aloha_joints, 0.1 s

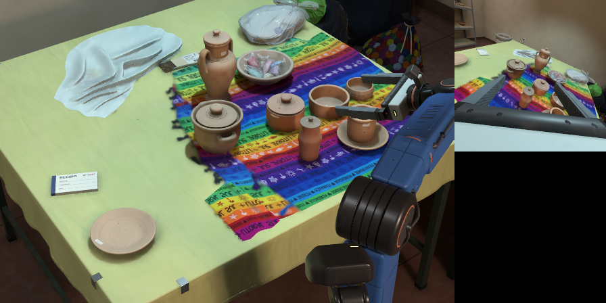R joints 66 -13 112 71 80 74, 683 -366 290, 90 27 -34, 34 -93 16, 128. Camera -402 765 1326, 65 -44 -62, -57 -82 -1
[1.149, -0.227, 1.959, 1.247, 1.393, 1.294, 1.00]

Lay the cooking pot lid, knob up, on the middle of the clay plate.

[0.998, -0.246, 1.956, 1.182, 1.233, 1.420, 0.87]
